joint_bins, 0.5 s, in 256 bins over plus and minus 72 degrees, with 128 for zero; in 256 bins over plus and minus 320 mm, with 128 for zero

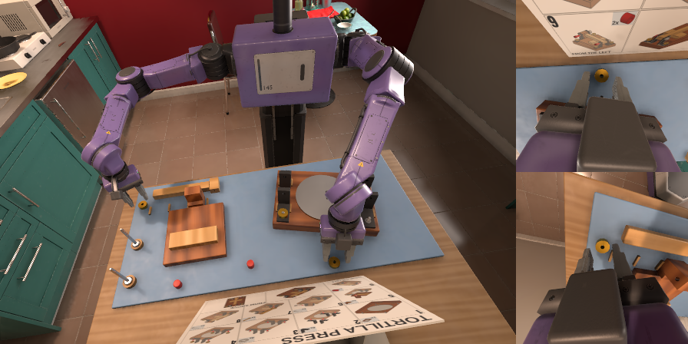R joints 72 80 105 89 54 106 -57, 481 -506 59, 0 0 -100, -53 85 0, 38. L joints 109 3 37 52 -29 -64 44, 689 101 61, 24 -2 -97, -9 -100 0, 44. Torso joints 765. Base. Camera 950 -41 709, -65 -8 -76, -1 100 -9

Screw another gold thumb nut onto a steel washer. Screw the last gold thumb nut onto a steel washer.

123 127 126 127 132 117 133 103 121 126 127 122 127 132 124 119 128 128 128 128
